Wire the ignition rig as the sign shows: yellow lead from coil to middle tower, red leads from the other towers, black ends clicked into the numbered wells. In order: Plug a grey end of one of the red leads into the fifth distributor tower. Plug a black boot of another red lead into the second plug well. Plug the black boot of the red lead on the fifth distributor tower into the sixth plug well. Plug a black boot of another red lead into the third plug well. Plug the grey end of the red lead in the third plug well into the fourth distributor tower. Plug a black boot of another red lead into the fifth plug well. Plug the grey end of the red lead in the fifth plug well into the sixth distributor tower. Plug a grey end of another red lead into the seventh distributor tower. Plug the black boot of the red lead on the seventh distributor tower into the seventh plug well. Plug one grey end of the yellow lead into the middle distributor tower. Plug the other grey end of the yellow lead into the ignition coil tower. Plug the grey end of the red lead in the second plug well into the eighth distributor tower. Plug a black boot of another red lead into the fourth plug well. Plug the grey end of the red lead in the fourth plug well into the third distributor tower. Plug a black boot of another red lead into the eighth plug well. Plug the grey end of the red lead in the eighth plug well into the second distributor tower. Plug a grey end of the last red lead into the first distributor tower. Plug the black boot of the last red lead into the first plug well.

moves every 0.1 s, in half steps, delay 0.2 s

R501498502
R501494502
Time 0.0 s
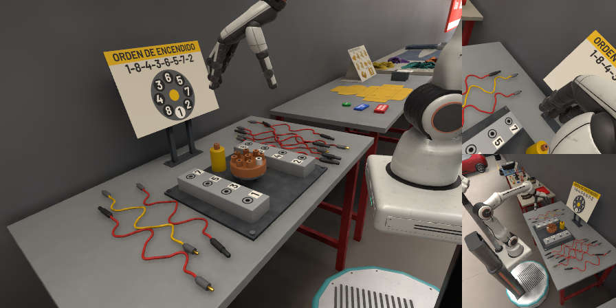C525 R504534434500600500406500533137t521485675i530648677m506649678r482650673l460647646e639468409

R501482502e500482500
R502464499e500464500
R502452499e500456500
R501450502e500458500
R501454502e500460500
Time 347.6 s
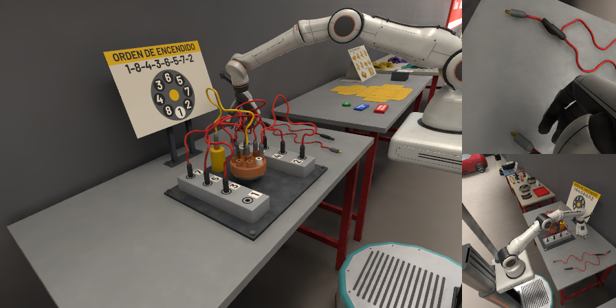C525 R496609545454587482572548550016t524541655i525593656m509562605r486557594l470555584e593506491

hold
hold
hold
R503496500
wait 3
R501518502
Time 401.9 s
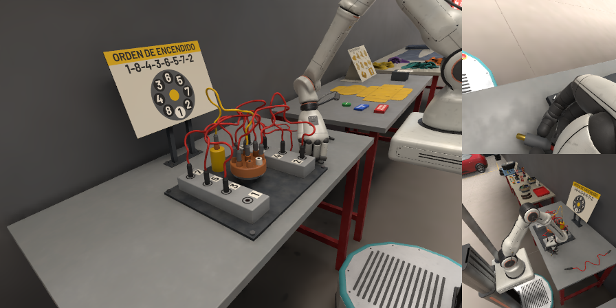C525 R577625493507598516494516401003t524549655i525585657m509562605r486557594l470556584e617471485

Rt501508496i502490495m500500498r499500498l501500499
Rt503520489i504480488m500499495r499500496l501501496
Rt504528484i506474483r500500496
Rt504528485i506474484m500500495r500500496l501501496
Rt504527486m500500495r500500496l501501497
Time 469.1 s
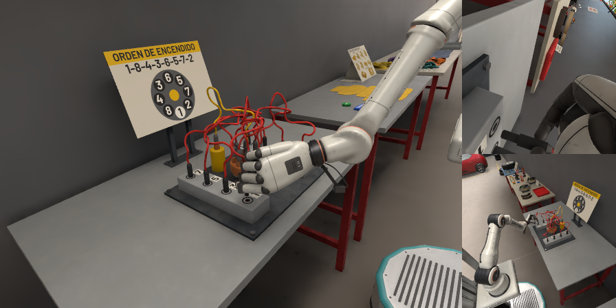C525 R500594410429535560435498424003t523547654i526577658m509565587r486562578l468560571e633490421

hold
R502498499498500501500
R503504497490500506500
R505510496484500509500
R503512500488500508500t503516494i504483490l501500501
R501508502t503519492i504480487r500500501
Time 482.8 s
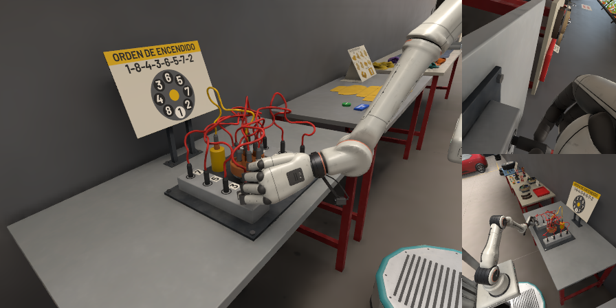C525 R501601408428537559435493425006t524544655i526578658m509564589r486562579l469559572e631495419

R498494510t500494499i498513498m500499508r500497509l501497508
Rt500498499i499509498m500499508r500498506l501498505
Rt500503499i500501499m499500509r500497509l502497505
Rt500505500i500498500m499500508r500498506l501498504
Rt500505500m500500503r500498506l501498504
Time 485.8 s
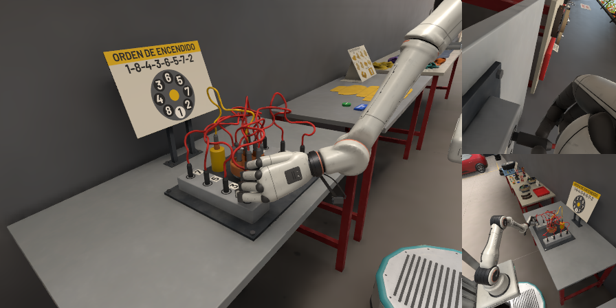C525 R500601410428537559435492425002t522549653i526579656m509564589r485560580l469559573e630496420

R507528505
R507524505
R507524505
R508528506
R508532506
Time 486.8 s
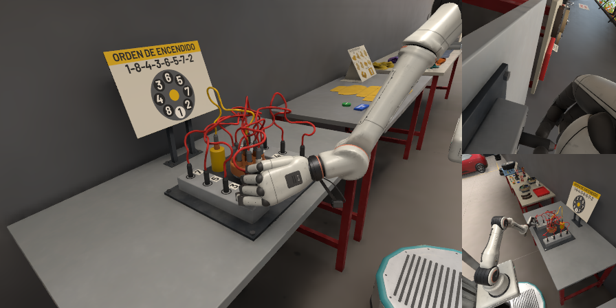C525 R500604410427537558435491425001t519550652i526580656m509564589r485560580l469559573e629499420

R498500501500500500500
hold
hold
hold
hold
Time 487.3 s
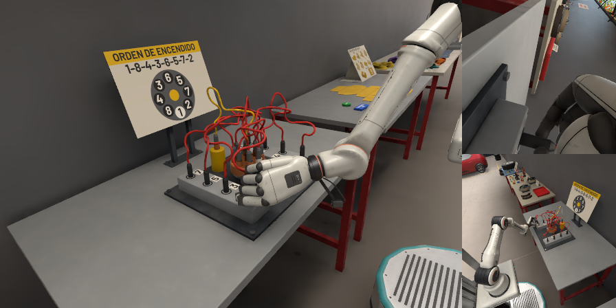C525 R500604410427537558435490425001t519549652i526579656m509564588r485560580l469559573e629498420

hold
Rt508526487i505475484r500501499
R503502503t504513495i503487494
R503500503t500499500i500499500r500499500
R503500503i499500500r500499500
Rt500499499i499501499
Rt500499499i499502499
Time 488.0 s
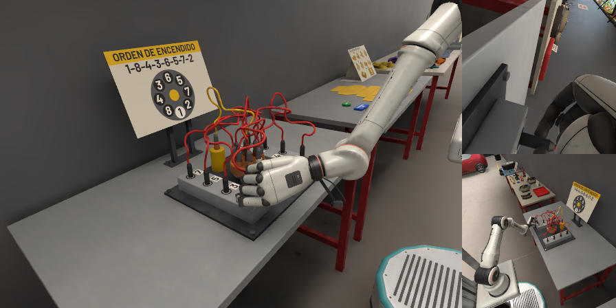C525 R500604410427537558435491425004t518547653i526580657m509564588r486560580l469559573e629498420

R503498503t501497500i500503499
R506496500t502490503i498511500m500498507r500499502l501497503
R509494495t504492502i498513500m500499508r500498509l501497508
R515492490t504497501i499509500m500499508r500500507
R521492485t503502500i500502500m500500509r500499504
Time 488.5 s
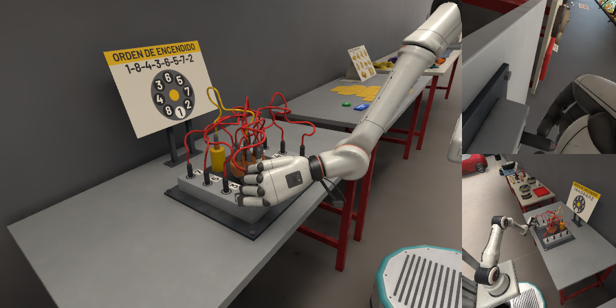C525 R501604410427537558435491425017t521539654i524591656m509563594r486558583l469556576e630497420

R527490479i500498500m500499508r500500503l501500502
R529488478t501501500m500499506l500500502
R520492486r500500503l500500503
Rm499500502r500500503
Rr500500503l501500502
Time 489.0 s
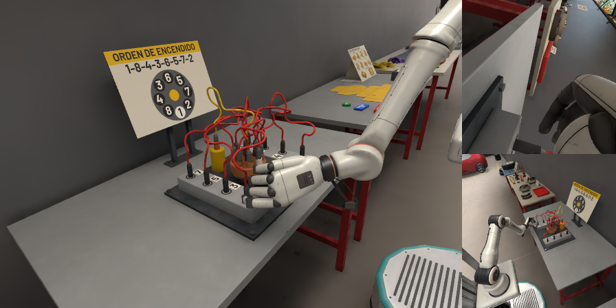C525 R507602405427537558435491424016t524541654i524593656m509561604r486558590l469556582e632494417

hold
R504494499r500499502
R520482486
R532466467
R523452441504504502500
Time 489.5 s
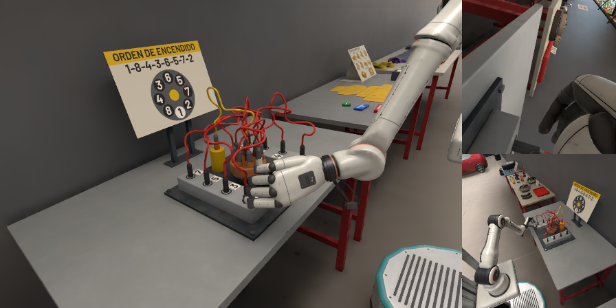C525 R508601404427537558435491425015t524541654i524593656m508561605r486557594l470556584e634492417

R506446421508508503500
R487448408511508501500
R476452407509508498500
R467456407503502492500
R463460411497494487500
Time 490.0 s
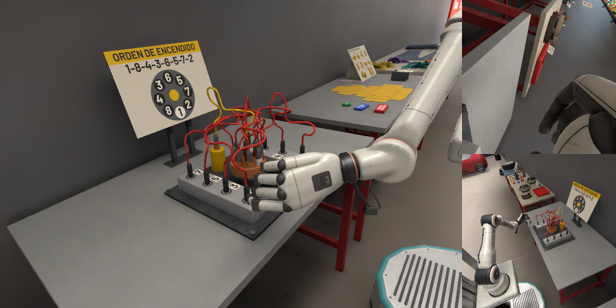C525 R507587381431533565430496428016t524541654i524593656m508561605r486557594l470556584e639492406

R463468423493490485500
R465476441492490488500
R472484461
R479486476496496498500
R488492489
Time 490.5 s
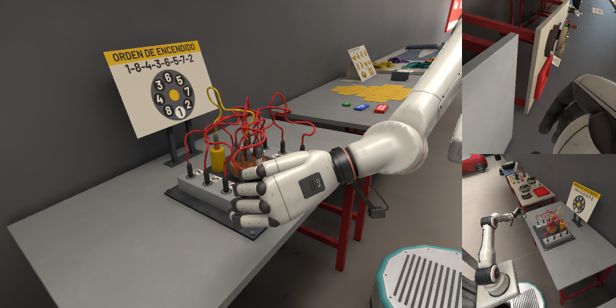C525 R498581363432542560434501425016t524541654i524593656m508561605r486557594l470556584e638498401

hold
hold
hold
hold
hold
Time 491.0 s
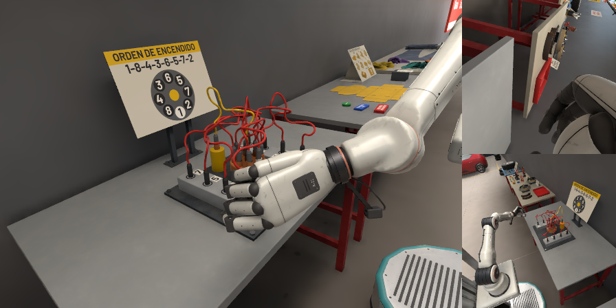C525 R497580362432542559435500424016t524541654i524593656m508561605r486557594l470556584e638499401

hold
R503498503
hold
hold
hold
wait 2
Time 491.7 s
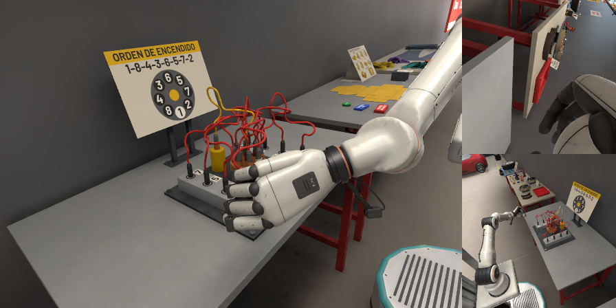C525 R497581362432542559435500424016t524541654i524593656m508561605r486557594l470556584e638499401

hold
hold
hold
hold
hold
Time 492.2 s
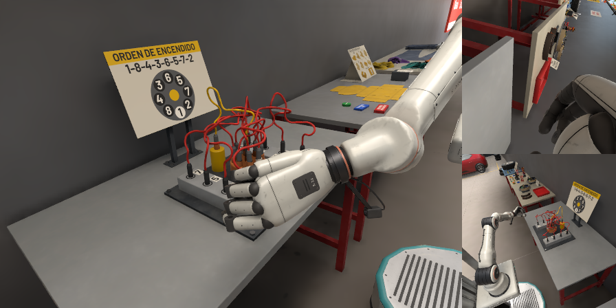C525 R497581362432542559435500424016t524541654i524593656m508561605r486557594l470556584e638499401

done
